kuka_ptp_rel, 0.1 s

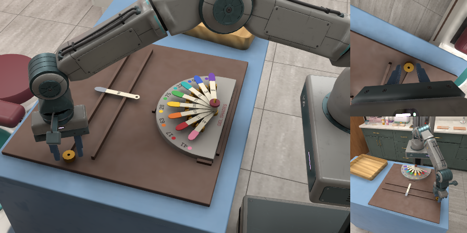R joints -10 63 18 53 -17 66 -86, 715 201 916, -1 0 -100, 93 36 0, 40. Torso joints 563. Camera 401 770 1657, 9 -69 -71, -99 -14 2

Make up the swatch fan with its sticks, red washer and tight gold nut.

PTP_REL {A1 0.00, A2 0.04, A3 -0.02, A4 0.21, A5 -0.02, A6 -0.26, A7 0.06}
